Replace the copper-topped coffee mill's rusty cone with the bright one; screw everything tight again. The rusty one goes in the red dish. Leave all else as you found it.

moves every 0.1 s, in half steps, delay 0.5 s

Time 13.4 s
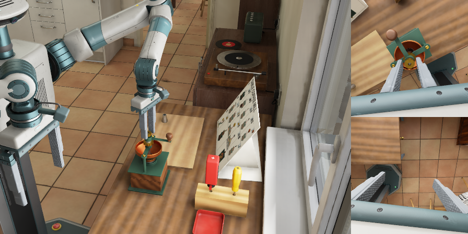C532 R423658423500600500464500407128e340587401 L476713552500600500437500422036e483616631

L499500502500648500500
L497498503500650500500
L497498500500650500500e506518502
L499498502500650500500
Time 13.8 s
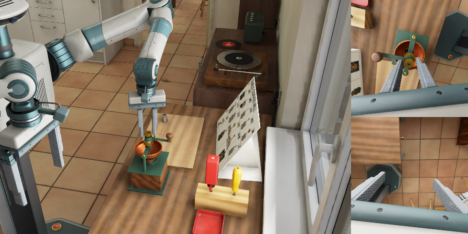C532 R423658423500600500464500407128e341587401 L476713552500600500400500494036e484619633

L499498502500648500500e504514501
L499500502500648500500
L499500502500648500500e504514501
L499498502498648499500
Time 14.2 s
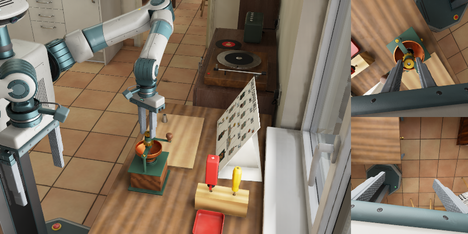C532 R423658423500600500464500407128e341587401 L476713552500600500428500570036e485622633

L499498502498648499500e501508498
L499498502500650500500
L499498502500650500500
L499498502500650500500e504514498
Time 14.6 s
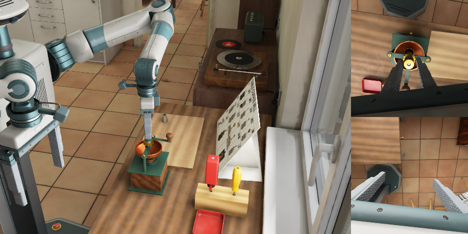C532 R423658423500600500464500407128e341587401 L476713552500600500503500600036e485625634

L499500502500624500500
L499500502498580499500
hold
hold
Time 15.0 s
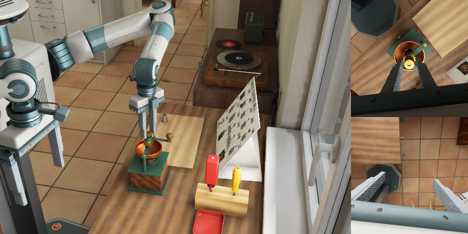C532 R423658423500600500464500407128e341587401 L476713552500600500576500565036e486626635

hold
hold
L499498502500500500476
hold
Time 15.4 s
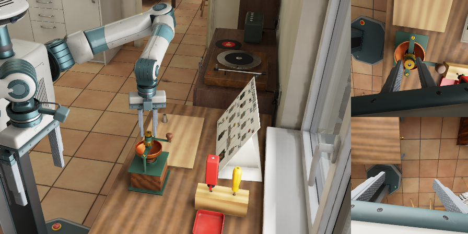C532 R423658423500600500464500407128e341587401 L476713552500600500600500507036e486629635

hold
hold
L497498503500492500500
L497498503500454500500
L497498503500408500500e498490493
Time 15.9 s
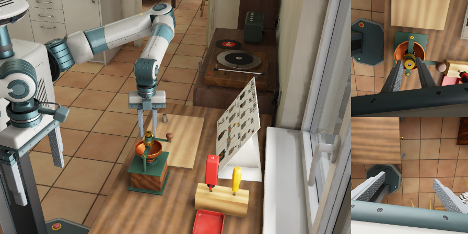C532 R423658423500600500464500407128e341587401 L476713552500600499600500505034e486629635

L499498502500374500500
L499498502502358501500e498480490
L499498502502354501500
L499498502502352501500
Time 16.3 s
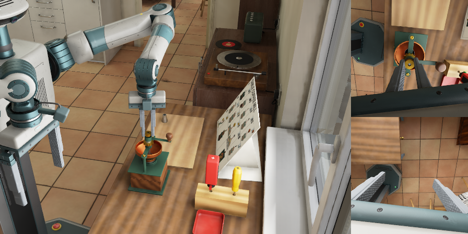C532 R423658423500600500464500407128e341587401 L476713552500600499600500507023e486629635

L499498502502350501500e500488494
L499498502500350500500
L500498503500350500500e497482495
L499498504500350500500
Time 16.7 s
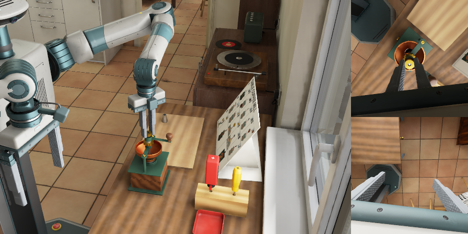C532 R423658423500600500464500407128e341587401 L476713552500600499574500567023e486627635

L499498504500350500500e497482495
L499498504500352500500
L499498504500352500500e497482495
L499498504500352500500
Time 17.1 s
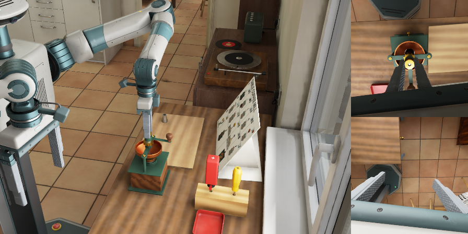C532 R423658423500600500464500407128e341587401 L476713552500600500501500600023e486625634

L499498504500350500500e495482496
L498498506500350500500
L498498506500350500500e495482496
L498498506500352500500
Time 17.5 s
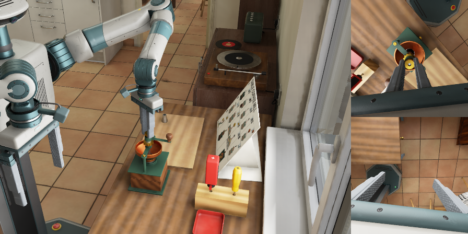C532 R423658423500600500464500407128e341587401 L476713552500600500427500568023e485622633

L498498506500352500500e495480493
L496498505500352500500
L496498505500350500500e495478493
L496498505500350500500
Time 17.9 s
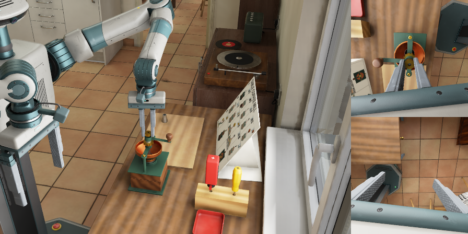C532 R423658423500600500464500407128e340587401 L476713552500600500400500492023e484620632

L496498505500350500500e494476492
L496498505500352500500
L496498505500352500500e493476489
L495498503500352500500
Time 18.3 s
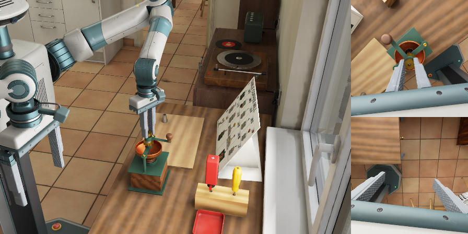C532 R423658423500600500464500407128e340587401 L476713552500600500439500421023e484617631

L495498503500350500500e493476489
L495498503500358500500
L496498502500396500500
hold
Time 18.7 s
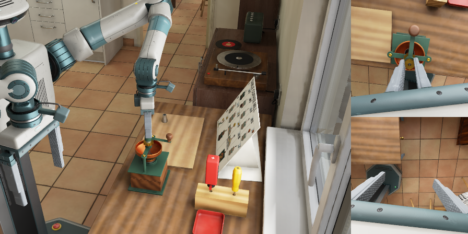C532 R423658423500600500464500407128e340587401 L476713552500600500517500401023e483613630

hold
hold
hold
hold
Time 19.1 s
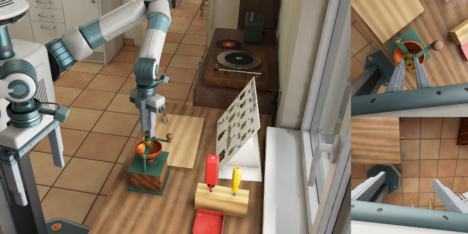C532 R423658423500600500464500407128e340587401 L476713552500600500583500445023e481609629

L496498502500500500513
hold
hold
hold
L500498503500524500500e502502501
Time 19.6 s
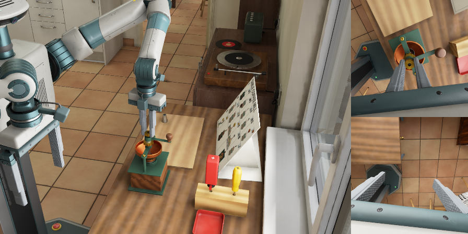C532 R423658423500600500464500407128e340587401 L476713552500600500591500459023e481608628

L499498502500568500500
L499498502500612500500e508518506
L499500502498636499500
L499500502497646500500e507524511
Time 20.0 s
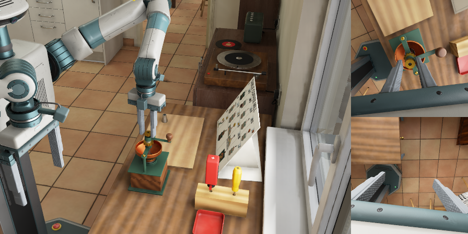C532 R423658423500600500464500407128e340587401 L476713552500600500591500459036e481608628

L497500503500648500500
L499498502500648500500
L499498502500648500500e508522506
L499498502500648500500
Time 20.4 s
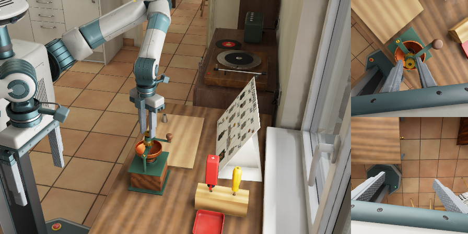C532 R423658423500600500464500407128e341587401 L476713552500600500569500428036e482610629

L499498502500650500500e506518505
L499498502498650499500
L499500502500650500500e506520505
L499500502500648500500
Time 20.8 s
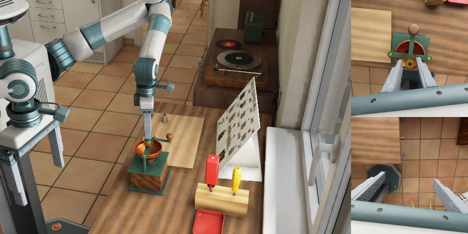C532 R423658423500600500464500407128e341587401 L476713552500600500494500400036e483613631

L499498502500648500500e506520502
L499498502500648500500
L497498500500648500500e506518502
L497500503500650500500e505516504
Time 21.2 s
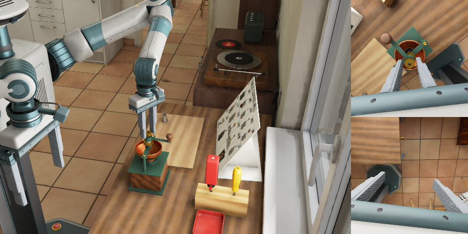C532 R423658423500600500464500407128e341587401 L476713552500600500422500437036e484616632

L499500502500650500500
L499500502500650500500e504516501
L499498502500648500500
L499498502500648500500e503514503
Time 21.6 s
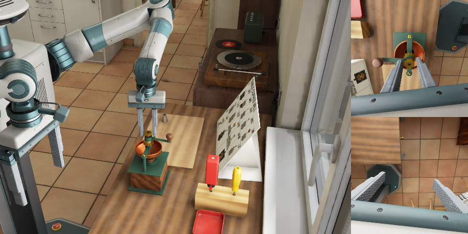C532 R423658423500600500464500407128e341587401 L476713552500600500401500515036e484620633

L499498502500648500500
L499498502500648500500e503512503
L499498502500648500500
L499498502500650500500e504514501
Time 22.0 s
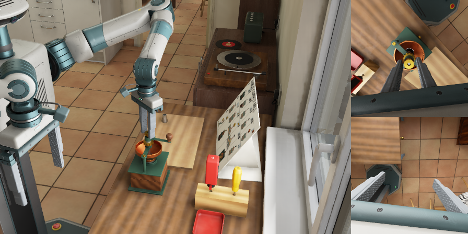C532 R423658423500600500464500407128e341587401 L476713552500600500444500583036e485623633

L499500502500650500500
L497500500500650500500e504512501
L497500500500648500500
L497498503500624500500
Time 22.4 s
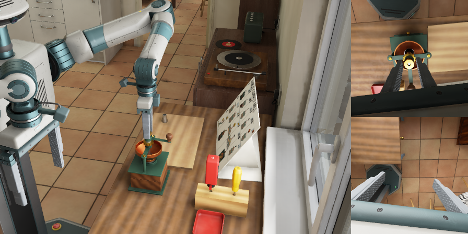C532 R423658423500600500464500407128e340587401 L476713552500600500523500597036e485625634

L499498502500580500500
L499498502
hold
hold
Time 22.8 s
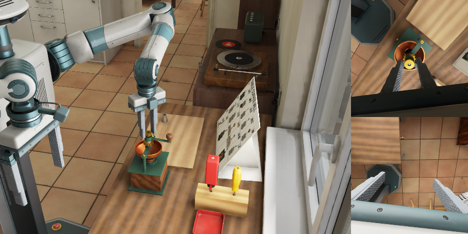C532 R423658423500600500464500407128e341587401 L476713552500600500588500548036e486627635

hold
L499498502498500499476
hold
hold
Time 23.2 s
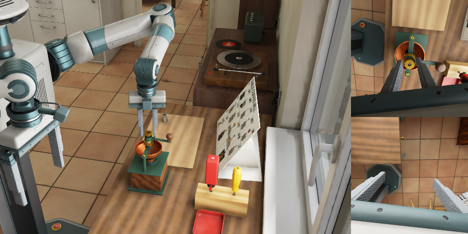C532 R423658423500600500464500407128e341587401 L476713552499600500600501505036e486629635

hold
L497498503500492500500
L497498503500454500500e498490496
L497498503500408500500
L497498503500374500500
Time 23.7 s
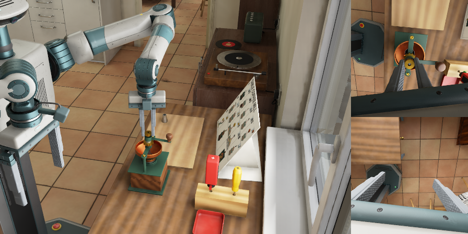C532 R423658423500600500464500407128e341587401 L476713552500600500600500505025e486629635

L499498502500358500500e498486493
L499498502500354500500
L499498502500352500500e498482493
L499498502502350501500
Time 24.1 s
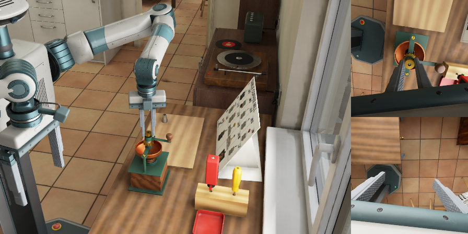C532 R423658423500600500464500407128e340587401 L476713552500600500599500516025e486629635

L499498502502350501500e499486492
L499498504502350501500
L499498504500352500500e495482496
L499498504500352500500
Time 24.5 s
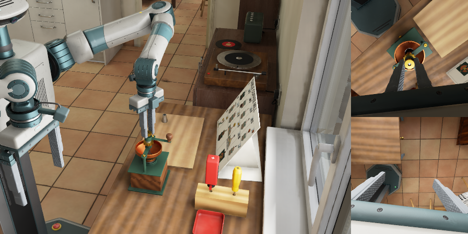C532 R423658423500600500464500407128e340587401 L476713552500600499559500581025e486627635

L499498504500352500500e495480493
L499498504500350500500
L499498504500350500500e497482492
L499498504500350500500
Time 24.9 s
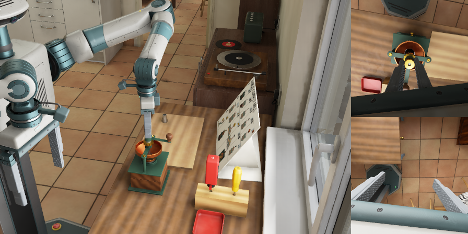C532 R423658423500600500464500407128e341587401 L476713552500600500480500598025e485624634

L498498506502352501500e497482492
L498498506502352501500
L498498506502350501500e495480493
L498498506500350500500
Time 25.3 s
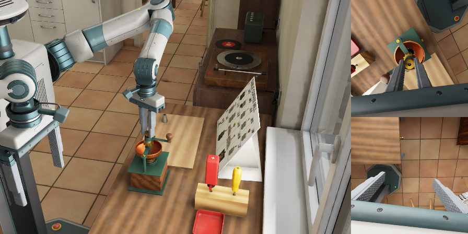C532 R423658423500600500464500407128e340587401 L476713552500600500414500552025e485622633

L496498505499350502500e495480493
L496498505499352502500
L496498505499352502500e493476489
L496498505500352503500
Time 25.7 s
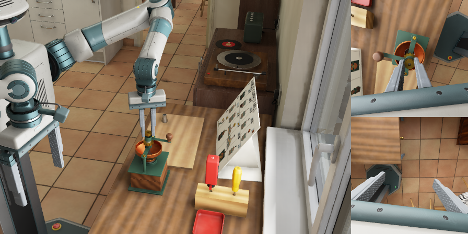C532 R423658423500600500464500407128e340587401 L476713552500600500404500472025e484619632

L496498505500350503500
L496498505500350503500
L496498505500350500500e493478489
L495498503500352500500
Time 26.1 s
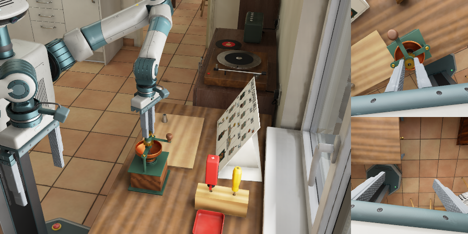C532 R423658423500600500464500407128e340587401 L476713552501600500456500410025e483615632

L496498502500358500500
L496498502500398500500e495482490
L496498502500442500500
hold
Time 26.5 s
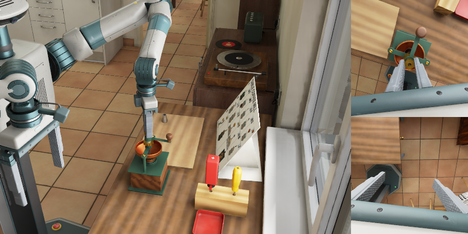C532 R423658423500600500464500407128e340587401 L476713552500600500537500407025e482612630

hold
hold
hold
L497498503500500500511
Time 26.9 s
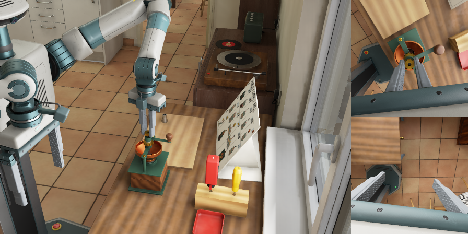C532 R423658423500600500464500407128e341587401 L476713552500600500589500454025e481609629

hold
hold
hold
L499500502500526500500
L499500502500570500500
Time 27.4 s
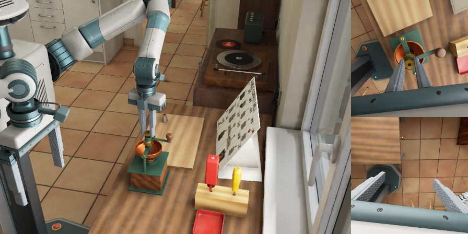C532 R423658423500600500464500407128e340587401 L476713552500600500591500459025e481608628

L499500502500612500500e508520506
L499498502500636500500
L499498502500646500500
L499498502500648500500e509524508
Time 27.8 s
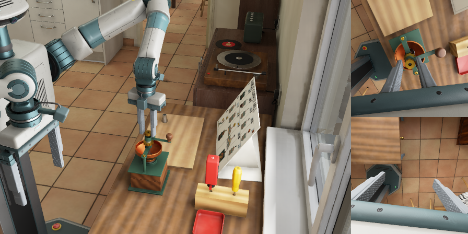C532 R423658423500600500464500407128e340587401 L476712552500600500591500459036e481608629

L497500500500648500500
L499498502500648500500e507520504
L497500500500650500500
L499498502500650500500e506520508
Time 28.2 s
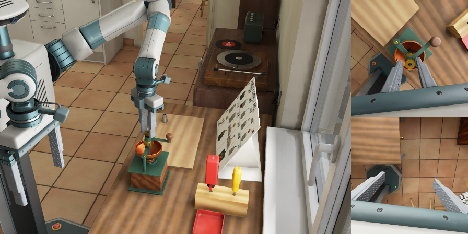C532 R423658423500600500464500407128e341587401 L476713552500600500562500421036e482610630

L499498502500650500500
L497498503500648500500e505518507
L499498502499648502500
L499500502499648502500e505518507
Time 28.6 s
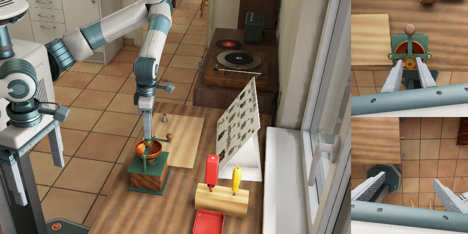C532 R423658423500600500464500407128e341587401 L476713552500600500484500401036e483614631

L499500502499648502500
L499500502498648499500e505516504
L499498502498648499500
L497498500500650500500
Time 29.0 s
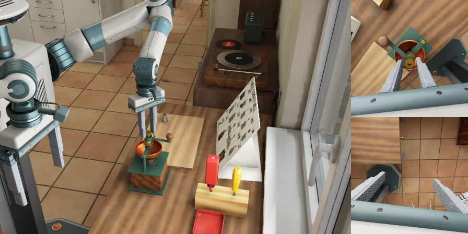C532 R423658423500600500464500407128e341587401 L476713552500600500416500446036e484617632

L497498500500650500500e504516501
L499498502500650500500
L497498503500648500500e503512503
L497500503500648500500
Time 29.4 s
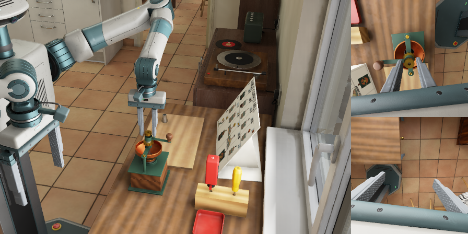C532 R423658423500600500464500407128e341587401 L476713552500600500403500525036e484620633

L499500502500648500500e504512501
L499500502498650499500
L499498502498650499500
L499498502500650500500e504514501
